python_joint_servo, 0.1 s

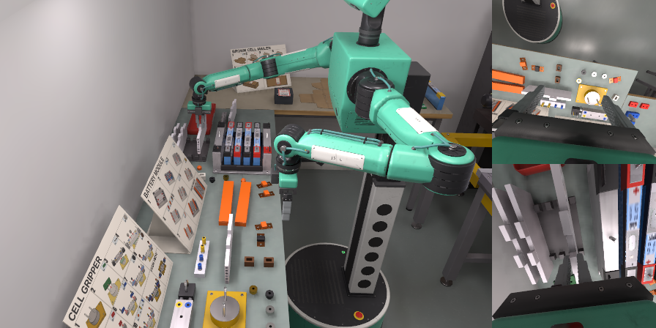R joints 62 34 -68 65 -113 85 118, 716 -309 172, 0 -1 -100, -100 1 0, 13. L joints 87 102 -90 127 89 -87 25, 354 505 352, 0 0 -100, 0 100 0, 110. Torso joints 866. Base. Camera 448 1378 1056, 2 -84 -55, -100 -3 1
right.servo_j([1.086, 0.596, -1.192, 1.127, -1.978, 1.481, 2.055])
right.gripper.move(0.013)
left.servo_j([1.517, 1.781, -1.569, 2.225, 1.548, -1.518, 0.445])
left.gripper.move(0.110)
torso.move(0.866)
base.move(0.000, 0.000, 0.000)

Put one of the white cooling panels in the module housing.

right.servo_j([1.131, 0.662, -1.167, 1.282, -1.942, 1.589, 2.127])
right.gripper.move(0.000)
